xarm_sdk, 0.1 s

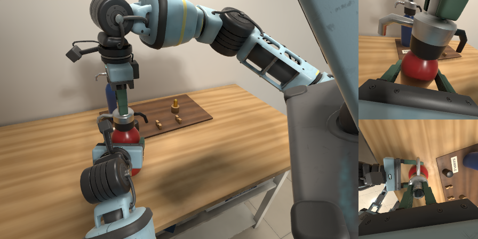R 580 -61 229, 0 1 -100, 71 -70 -1, 25. L 580 -61 111, 41 -84 -36, -90 -44 -1, 78. Base. Camera 297 292 504, 28 -77 -58, -92 -38 6
right.set_servo_cartesian([580.2, -61.3, 228.6, -179.5, -0.3, 45.3])
right.set_gripper_position(194)
left.set_servo_cartesian([580.1, -61.4, 111.2, -179.0, -68.9, -65.1])
left.set_gripper_position(606)
base.move(0.0, 0.0, 0.0)

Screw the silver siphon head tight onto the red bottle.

right.set_servo_cartesian([579.5, -61.9, 227.6, -179.6, 0.2, 17.9])
right.set_gripper_position(118)
left.set_servo_cartesian([580.7, -60.5, 111.8, -180.2, -69.0, -63.9])
left.set_gripper_position(530)
base.move(-0.2, -0.1, 0.0)
